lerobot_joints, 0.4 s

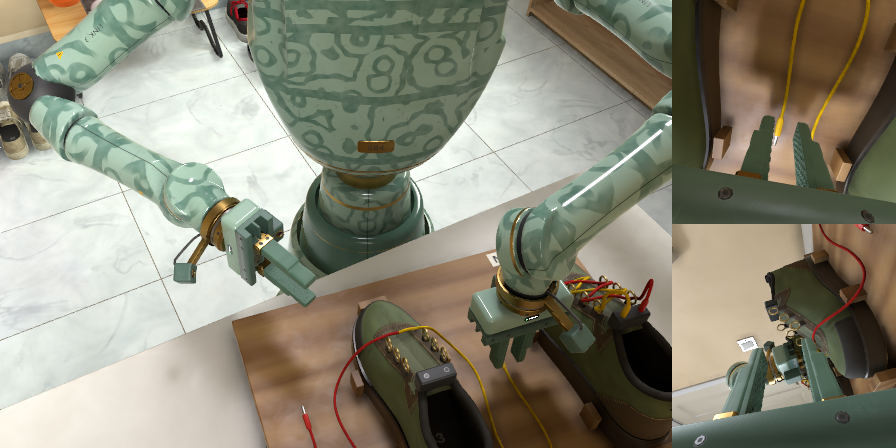R joints 34 58 -57 124 -30 -12 2, 479 -113 146, 68 73 -8, -9 -3 -100, 34. L joints 101 28 -112 89 -114 82 -125, 531 146 62, 6 2 -100, 29 -96 0, 20. Torso joints 320. Base. Camera 1004 -92 862, -66 2 -75, 3 100 1
{"right_j1.pos": 33.9, "right_j2.pos": 58.1, "right_j3.pos": -57.1, "right_j4.pos": 124.0, "right_j5.pos": -29.8, "right_j6.pos": -12.5, "right_j7.pos": 1.5, "right_grip.pos": 31, "left_j1.pos": 101.3, "left_j2.pos": 27.6, "left_j3.pos": -111.7, "left_j4.pos": 89.0, "left_j5.pos": -113.8, "left_j6.pos": 82.3, "left_j7.pos": -125.1, "left_grip.pos": 18, "t1.pos": 320.2, "forward.pos": 0.0, "left.pos": 0.0, "turn_left.pos": 0.0}

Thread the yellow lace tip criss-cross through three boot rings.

{"right_j1.pos": 33.9, "right_j2.pos": 58.1, "right_j3.pos": -57.0, "right_j4.pos": 124.0, "right_j5.pos": -29.8, "right_j6.pos": -12.4, "right_j7.pos": 1.6, "right_grip.pos": 31, "left_j1.pos": 100.1, "left_j2.pos": 27.6, "left_j3.pos": -112.1, "left_j4.pos": 88.6, "left_j5.pos": -114.3, "left_j6.pos": 81.2, "left_j7.pos": -124.7, "left_grip.pos": 18, "t1.pos": 320.2, "forward.pos": 0.0, "left.pos": 0.0, "turn_left.pos": 0.0}
